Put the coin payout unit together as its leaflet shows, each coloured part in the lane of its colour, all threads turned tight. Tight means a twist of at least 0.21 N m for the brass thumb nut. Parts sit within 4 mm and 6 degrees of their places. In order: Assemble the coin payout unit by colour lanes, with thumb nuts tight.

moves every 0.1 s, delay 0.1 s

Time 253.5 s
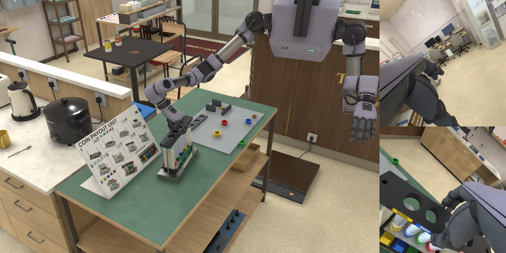C532 R476717599499600500592501462048t515516624i523579625m505579625r488542556l472541551e513667657 L651680523483594471536533587096t515512623i526395624m505394625r484394622l460398603e692696614

R499501500
R499502500
R500504500
R500505500
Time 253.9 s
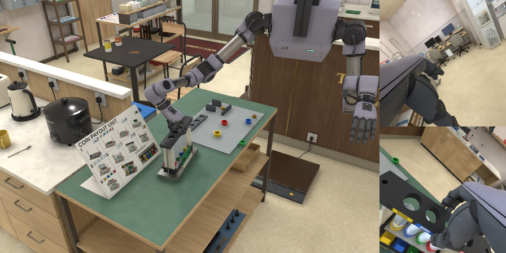C532 R476718599499600500592501462048t515516624i523579625m505579625r488542556l472541551e513667657 L651680523483594471536533587096t515512623i526395624m505394625r484394622l460398603e692696614

R500506500
R500505499
R500505500
R500505500
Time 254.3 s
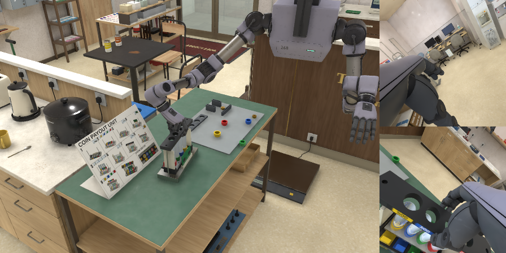C532 R476721599499600501592501462048t515516624i523579625m505579625r488542556l472541551e513668656 L651680523483594471536533587096t515512623i526395624m505394625r484394622l460398603e692696614

R500505500
R500505499
R500505499
R500505500
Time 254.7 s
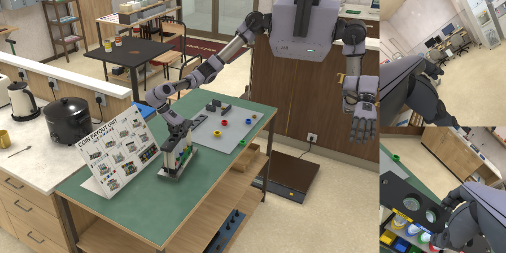C532 R476723599499600501592501462048t515516624i523579625m505579625r488542556l472541551e514668655 L651680523483594471536533587096t515512623i526395624m505394625r484394622l460398603e692696614

R500505500
R499505500
R499504500
hold
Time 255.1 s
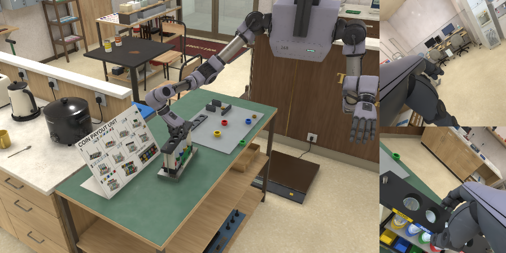C532 R476725599499600500592501462048t515516624i523579625m505579625r488542556l472541551e515668654 L651680523483594471536533587096t515512623i526395624m505394625r484394622l460398603e692696614

R500501500
hold
hold
R500499500
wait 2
R500500500
